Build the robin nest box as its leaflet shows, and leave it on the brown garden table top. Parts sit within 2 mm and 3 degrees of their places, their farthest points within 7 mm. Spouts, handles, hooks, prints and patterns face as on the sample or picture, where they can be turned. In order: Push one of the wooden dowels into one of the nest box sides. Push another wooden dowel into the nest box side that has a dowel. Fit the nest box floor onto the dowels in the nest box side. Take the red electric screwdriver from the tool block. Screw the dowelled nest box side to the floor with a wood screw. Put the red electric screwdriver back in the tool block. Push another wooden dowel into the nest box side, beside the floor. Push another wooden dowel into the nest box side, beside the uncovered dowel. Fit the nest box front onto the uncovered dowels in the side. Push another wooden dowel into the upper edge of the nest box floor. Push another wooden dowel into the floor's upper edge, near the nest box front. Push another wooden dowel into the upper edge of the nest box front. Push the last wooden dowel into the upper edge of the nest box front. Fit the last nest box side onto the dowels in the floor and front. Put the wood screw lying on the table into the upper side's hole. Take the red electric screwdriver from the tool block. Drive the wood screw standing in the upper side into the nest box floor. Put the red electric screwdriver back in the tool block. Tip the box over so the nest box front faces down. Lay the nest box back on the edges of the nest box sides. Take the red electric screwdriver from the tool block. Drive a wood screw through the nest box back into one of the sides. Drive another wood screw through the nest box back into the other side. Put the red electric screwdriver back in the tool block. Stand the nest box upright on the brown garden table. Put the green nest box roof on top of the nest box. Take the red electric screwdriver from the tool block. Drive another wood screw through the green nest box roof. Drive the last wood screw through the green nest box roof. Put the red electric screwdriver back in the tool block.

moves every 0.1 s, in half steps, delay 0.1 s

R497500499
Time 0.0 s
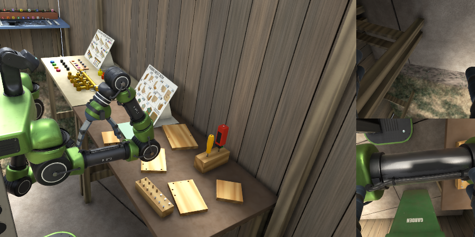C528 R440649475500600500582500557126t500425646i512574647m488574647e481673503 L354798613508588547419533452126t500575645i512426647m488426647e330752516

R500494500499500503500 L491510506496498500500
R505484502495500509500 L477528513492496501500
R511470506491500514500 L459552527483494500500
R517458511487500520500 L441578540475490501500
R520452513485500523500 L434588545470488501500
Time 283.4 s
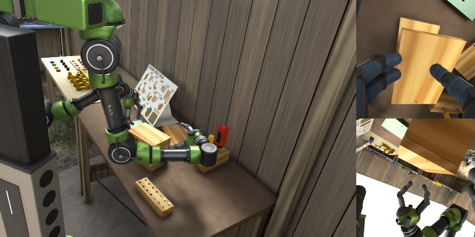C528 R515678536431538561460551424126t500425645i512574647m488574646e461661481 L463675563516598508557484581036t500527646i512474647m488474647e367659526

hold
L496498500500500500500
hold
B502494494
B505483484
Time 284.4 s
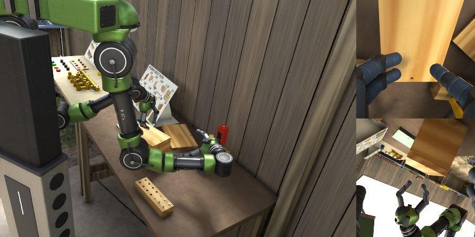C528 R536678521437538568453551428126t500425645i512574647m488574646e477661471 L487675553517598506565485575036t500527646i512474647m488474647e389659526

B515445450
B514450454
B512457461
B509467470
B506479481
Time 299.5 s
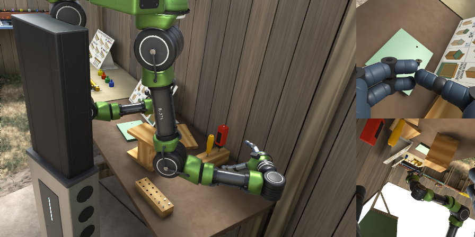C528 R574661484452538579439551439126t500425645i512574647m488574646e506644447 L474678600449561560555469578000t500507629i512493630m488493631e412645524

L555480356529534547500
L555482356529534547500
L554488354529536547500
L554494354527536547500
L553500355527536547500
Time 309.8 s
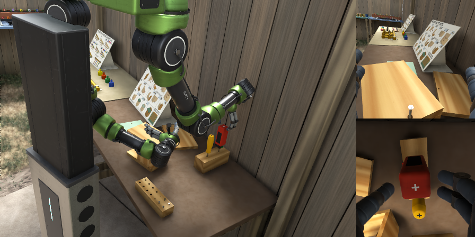C528 R576673565502600501562500422055t500464646i512536647m488535647e526629489 L497672546467502595595497533126t500575646i512426647m488426646e422644515

R497592499
R497586499
R497576499
R497560499
R497546499
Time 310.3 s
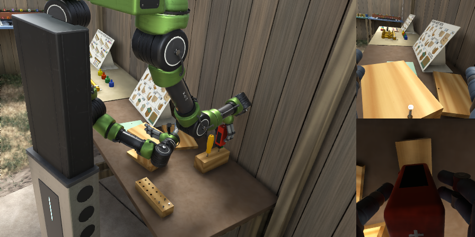C528 R576690565502600501562500421055t500464646i512536647m488535647e525630488 L497672546468502595595497533126t500575646i512426647m488426646e422644515

R497532499
R497522499
R497512499
R497506499
hold
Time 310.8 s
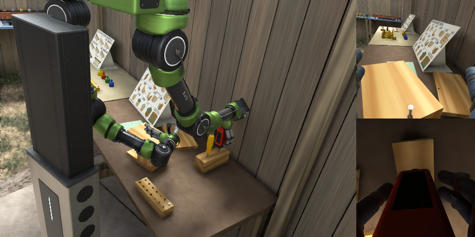C528 R576696565502600502562500421055t500464646i512536647m488535647e526630488 L497672546467502595595497533126t500575646i512426647m488426646e422644515

hold
hold
Rt500504500i500495500m500496500
Rt500512500i500488500m500488500
Rt500512500i500488500m500488500
Rt500512497i500491498m500491498
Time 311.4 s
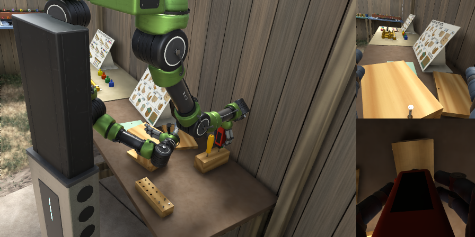C528 R576696565502600502562500421041t500471646i512529647m488528647e526630488 L497672546467502595595497533126t500575646i512426647m488426646e422644515

Rt500525490i500482494m500482494
Rt500537480i500472488m500471488
Rt500536482i500472489
Rt500537481i500469488m500469488
Rt500538480i500468487m500468487
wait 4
R497494499
hold
hold
hold
R497482499 L481498516500498500500
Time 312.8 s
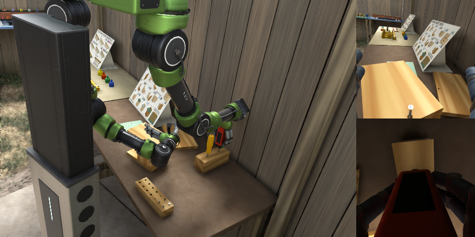C528 R576696565502600502562500421035t500474645i512526646m488526646e526630488 L497672546467502595595497533126t500575646i512426647m488426646e422644515

R497464499 L462496534501494497500
R497436499 L434496562501490497500
R496410500 L412494582502486495500
R492386501 L397494599502484495500
R486378501499500496500 L389492606504484494500
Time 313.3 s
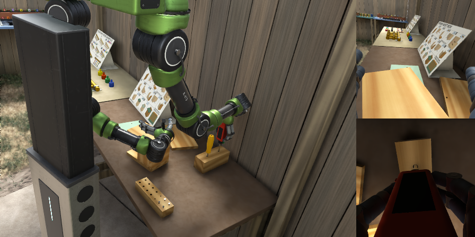C528 R576687565502600502562500421035t500474645i512526646m488526646e525630488 L488671555463502593593496537126t500575646i512426647m488426646e415645518

R458394503498502490500 L386492609504484494500
R429416504496504484500 L384492610504484494500
R395432500497508482500 L384492610504482494500
R375434493498514484500 L387492607504482494500
R364432482498518490500 L396492597504484494500
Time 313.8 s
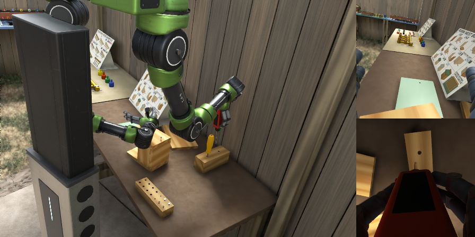C528 R565669566510600501560495420035t500474645i512526646m488526646e519633486 L466670576452501588588491548126t500575646i512426647m488426646e396645521

R364428472499524496500 L408492583502488495500
R368426464499526503500 L428494567502490495500
R369426457499528509500 L447496551
R370428454499528513500 L467498532
R371428452498528518500 L482498515500498500500
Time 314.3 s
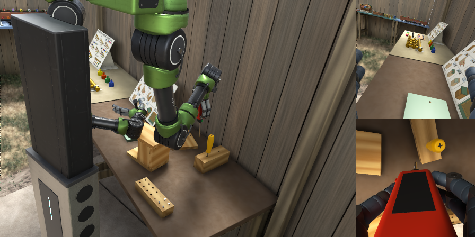C528 R540656559511599498547493412035t500474645i512526646m488526646e506640479 L450669590446502584583488554126t500575646i512426647m488426646e386644517

R370432452498526518500
R367436451498522518500
R362442455500518515500
R361450458502512510500
R372466464504506505500
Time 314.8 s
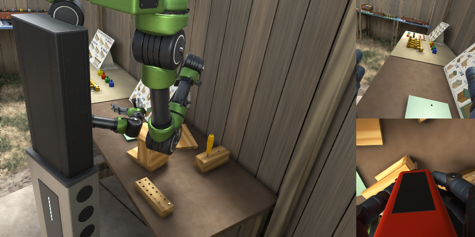C528 R515644550500600497533497406035t500474645i512526646m488526646e498642473 L449669592445502583583488555126t500575646i512426647m488426646e385643516

R392484471506500500500
R426510482506498498500
R459526488
R483526494
R494518496
